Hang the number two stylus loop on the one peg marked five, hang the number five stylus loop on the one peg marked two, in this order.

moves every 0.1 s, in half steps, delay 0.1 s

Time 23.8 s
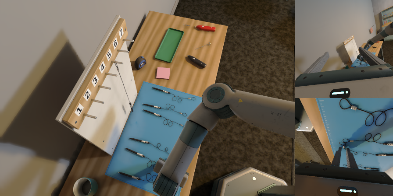C564 R523729280523588541413500549020e556642316 L533565129458507590588527539128e616625062

hold
R503500501
R503500501500500500480
hold
hold
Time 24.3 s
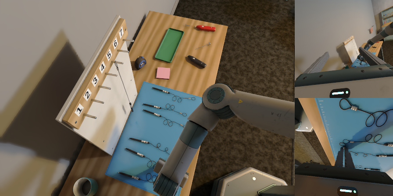C564 R523729280523588541413500549006e557643316 L533565129458507590588527539128e616625062

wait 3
R503496501
R503490501
R501482502501502502500
R497472502502504503500
R493462504502510508500
R490456506503514512500
R485448511503520517500
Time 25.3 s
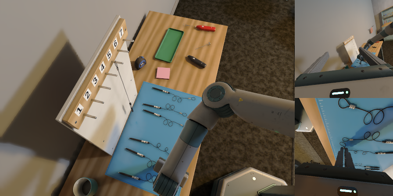C564 R522726280523588541414498551006e556641317 L533565130458507590588527539128e616625062

R479440516503524521500
R473432520502524524500
R466426522501524525500
R459418526500524528500
R453412531500524528500
